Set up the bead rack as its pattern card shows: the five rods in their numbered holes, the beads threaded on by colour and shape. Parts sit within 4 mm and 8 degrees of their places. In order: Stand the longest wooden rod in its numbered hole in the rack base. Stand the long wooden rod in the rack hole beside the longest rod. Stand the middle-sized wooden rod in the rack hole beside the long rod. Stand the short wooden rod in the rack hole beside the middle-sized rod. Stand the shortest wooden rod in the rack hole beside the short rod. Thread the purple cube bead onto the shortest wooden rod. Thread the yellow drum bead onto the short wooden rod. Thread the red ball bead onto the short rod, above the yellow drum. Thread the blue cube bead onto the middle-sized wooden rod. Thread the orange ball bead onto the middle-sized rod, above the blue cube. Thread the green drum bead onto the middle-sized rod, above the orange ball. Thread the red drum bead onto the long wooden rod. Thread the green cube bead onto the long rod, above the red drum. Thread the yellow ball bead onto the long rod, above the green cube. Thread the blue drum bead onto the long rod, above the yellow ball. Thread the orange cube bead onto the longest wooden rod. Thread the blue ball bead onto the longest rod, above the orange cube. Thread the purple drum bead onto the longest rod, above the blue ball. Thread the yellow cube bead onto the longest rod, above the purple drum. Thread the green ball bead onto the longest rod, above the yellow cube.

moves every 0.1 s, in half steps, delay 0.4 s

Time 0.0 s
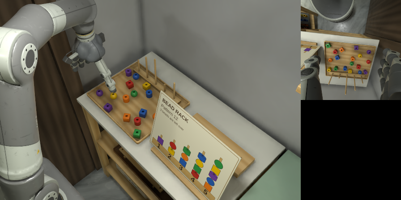C550 R440704456500600500430500571152t500408676i530590678m500590678r470590678e425598366

hold
Ri500503499r500503499
Ri500513494r500513494
Ri500520490r500520490
Ri500528483r500528483
Ri500521485r500521485
Ri500511491r500511491
Ri500505496r500505496
Ri500503497r500503497
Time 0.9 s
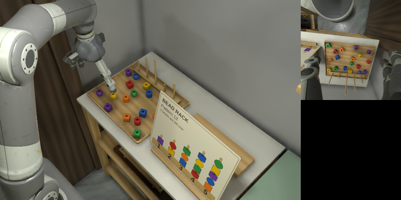C550 R440704456500600500430500571152t500407676i530611668m500590678r470611668e425598366

hold
Ri500505496r500505496 B505500503
Ri500507494r500507494 B518500509
B531500515
B536501517
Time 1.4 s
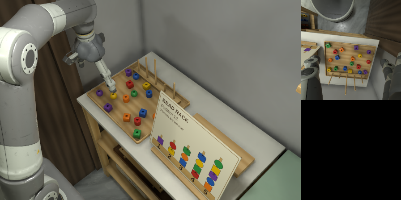C550 R440704456500600500430500571152t500407676i530619662m500590678r470619662e425598366

Ri500503497r500503497 B531500516
Ri500502498r500502498 B516500508
hold
Ri500503497r500503497
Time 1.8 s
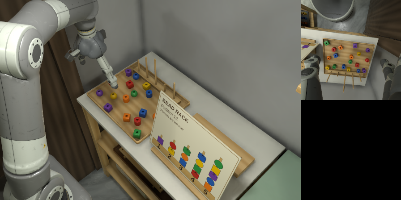C550 R443705464500600500427500569152t500407676i530623659m500590678r470623659e431598375

hold
hold
R509502505500508500500t500507500i500502498m500494500r500502498
R517504511500518500500t500512500m500488500
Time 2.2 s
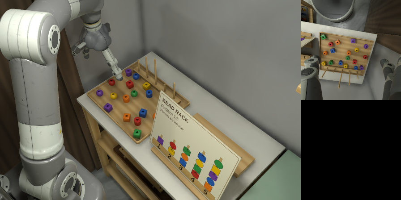C550 R443704469500600500426500567152t500407676i530623659m500590678r470623659e433598378

R529510519502526501500t500511500m500489500
R535514524502532501500t500509499m500490499
R539514525502536501500t500507499m500490499
R544514529503540500500t500507500m500489500
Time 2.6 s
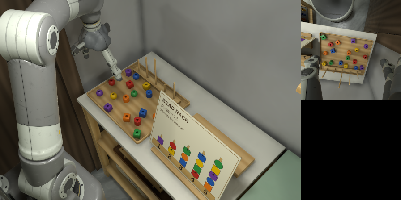C550 R445705470500600500429500570151t500412677i530622659m500586679r470622659e434599379

R545516530503542500500t500507500m500488500
R544516529503542500500t500507500m500488500
R544516529504542501500t500507500m500488500
R544516529504540501500t500508499m500488500
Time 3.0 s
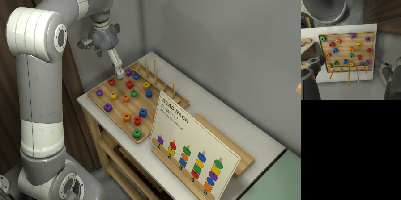C550 R453708475499600501449499586124t500423676i530622660m500571678r470622660e438601385

R545516530503540500500t500508499m500488500
R545516530503542500500t500509500m500488500
R544516529503542500500t500509500m500488500
R545516527503542500500t500510500m500488500
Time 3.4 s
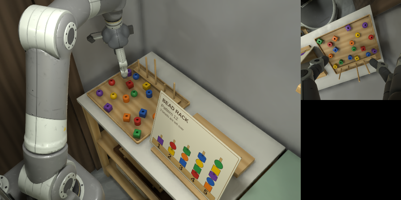C550 R462711482499600503480497598102t500431676i530621660m500557678r470622660e441605392

R544516529504542498500t500510500m500488500
R544516529504542498500t500510500m500495500
R544516529503540500500t500512500m500495500
R542516530501540498500t500512500
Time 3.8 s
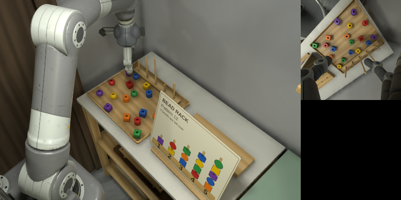C550 R472715488500600504512496599078t500441676i530621660m500542678r470622660e444610399

R542516530503542497500t500512500
R541516529503540497500t500508500
R539514525504536498500t500505499i500502498m500490498r500502498
R534512521504530498500t500503500i500503497m500499500r500503497
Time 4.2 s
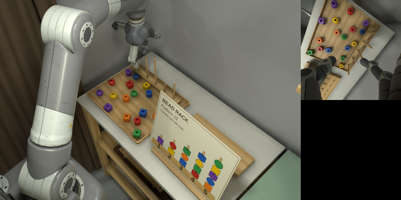C550 R482719495502600505544495590057t500453676i530621660m500534678r470622660e447616406

R521508515501520498500t500506499i500503497m500494499r500503497
R515504510501514498500t500513498i500499500m500486496r500499500
R508502506501508498500t500502500i500505496m500504500r500505496
R506502502501504498500t500499501i500503497m500508502r500503497
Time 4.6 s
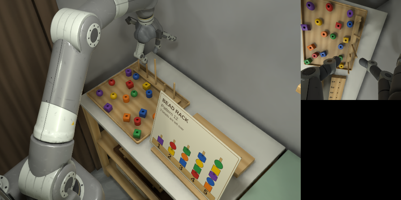C550 R491722501505600505568493573042t500462676i530621660m500528677r470621660e449622413

R503500500500502500500i500507494r500507494
R500500500
R500500500
Ri500502498r500502498
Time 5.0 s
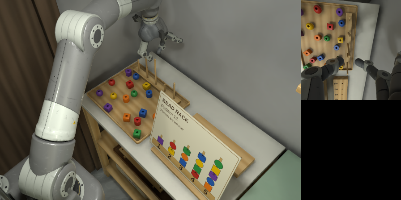C550 R494723503506600505575492566032t500469675i530619662m500524676r470619662e449624415

R500502500t500504500m500495500
R498510499t500505500
R497520500t500505500m500494500
R497524500t500505500m500494500
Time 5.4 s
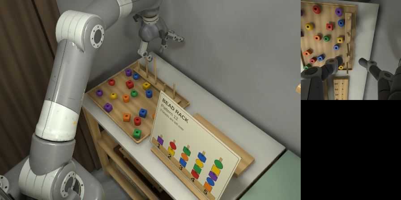C550 R494723503506600505575492565041t500467676i530624657m500531678r470624657e449625415

R498526499t500505500m500494500
R498526499t500505500m500494500
R500526500t500505500m500494500
R500518500t500505500m500494500
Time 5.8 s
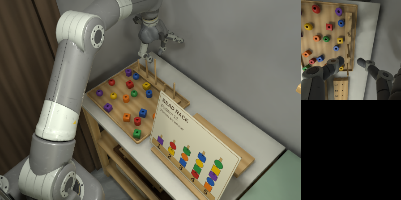C550 R494727503506600505575492565030t500472676i530624657m500525678r470624657e449626416

R501510498t500505500m500494500
Rt500505500m500494500
R500500500t500505500m500494500
Rt500505500m500494500
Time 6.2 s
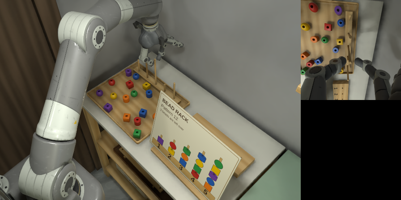C550 R494732503506600505575492566017t500477676i530624657m500518678r470624657e450627417

Rt500505500m500494500
Rt500502499m500496498
Rt500505497i500496504m500491495r500496504
Rt500508496i500493506m500485492r500493506
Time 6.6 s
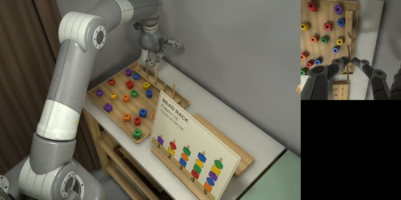C550 R494732503506600505575492565006t500483676i530624657m500511679r470624657e450627417

Rt500509496i500493506r500493506
R500496500i500492506r500492506
R500492500i500492506r500492506
R500484500i500492506r500492506
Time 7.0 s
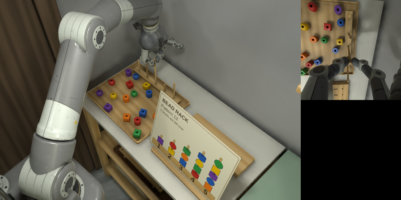C550 R494732503506600505575492566003t500484676i530621660m500510678r470621660e450627417

R500478500t500509497i500492505r500492505
R500470500i500492505r500492505
R501464498
R504456493i500494503r500494504
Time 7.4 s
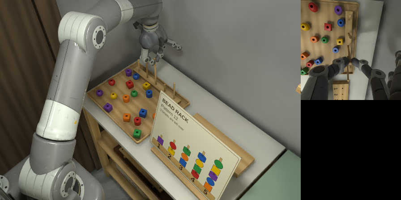C550 R494731503506600505575492566002t500484675i530612667m500510678r470612667e450627416

R509454484
R517454467i500495502r500497501
R528458448i500495502r500500499
R543466424i500495502r500500499
